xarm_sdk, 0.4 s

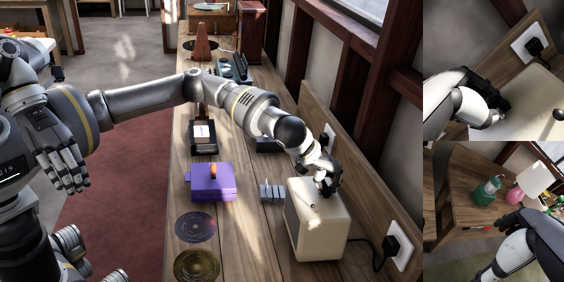R 432 43 1240, 0 0 -100, 100 0 0, 81, tips 13 -10 103, 18 89 104, 3 90 105, -11 90 102, -24 88 86. L 703 541 1029, 5 6 -100, -70 -71 -8, 6, tips 12 -29 105, 20 -48 105, 5 -48 105, -8 -34 52, -17 -33 47. Camera 917 -144 1601, -55 63 -55, 75 66 1
right.set_servo_cartesian([431.6, 42.6, 1240.4, -179.8, 0.1, 90.0])
right.set_gripper_position(850)
right.move_thumb(12.5, -10.3, 103.3)
right.move_index(17.8, 89.0, 104.3)
right.move_middle(3.3, 89.6, 105.3)
right.move_ring(-10.6, 89.9, 102.2)
right.move_little(-23.7, 87.8, 85.8)
left.set_servo_cartesian([702.9, 540.8, 1028.8, -175.4, 0.4, -44.8])
left.set_gripper_position(68)
left.move_thumb(12.4, -28.7, 104.6)
left.move_index(20.5, -47.5, 105.5)
left.move_middle(5.2, -48.1, 105.2)
left.move_ring(-8.4, -33.7, 52.4)
left.move_little(-17.5, -33.3, 47.1)

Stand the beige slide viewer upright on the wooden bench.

right.set_servo_cartesian([429.7, 41.4, 1241.3, -179.9, 0.0, 90.0])
left.set_servo_cartesian([682.1, 487.4, 1051.0, -178.0, 0.1, -44.8])
left.set_gripper_position(0)
left.move_thumb(19.6, -70.5, 76.6)
left.move_index(14.5, -25.2, 93.4)
left.move_middle(3.6, -27.5, 92.2)
left.move_ring(-8.3, -33.6, 49.5)
left.move_little(-17.4, -33.3, 44.9)
